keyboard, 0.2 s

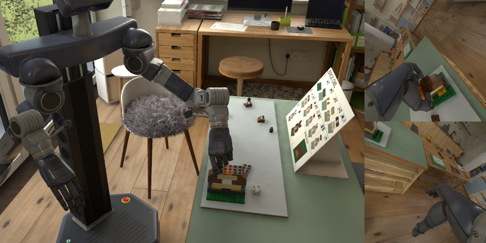R -333 707 762, 0 100 0, 76 0 -64, 96, tips 15 -12 123, 21 106 124, 4 106 125, -13 107 122, -28 104 102. L 120 736 923, 19 98 -2, 16 -1 99, 27, tips 16 -18 107, 16 -75 108, 6 -45 63, -10 -43 55, -22 -42 51. Base. Camera 1601, 0 51 86, 100 0 0

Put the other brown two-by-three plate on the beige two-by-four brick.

L> f3 x16
